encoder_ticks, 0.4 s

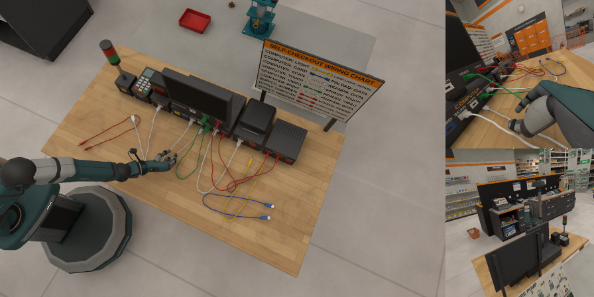R joints -47 44 104 -34 74, 514 533 895, 3 88 -48, 100 -6 -5, 9, tips 15 30 124, 15 63 125, 7 44 74. Torso joints 570. Base. Camera 901 252 2088, -15 31 -94, 91 42 0
1518,2554,3227,1663,2889,9,15,30,124,15,63,125,7,44,74,570,0,0,2048

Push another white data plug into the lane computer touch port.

1518,2610,3208,1610,2863,9,15,30,124,15,64,125,7,44,74,570,0,0,2048
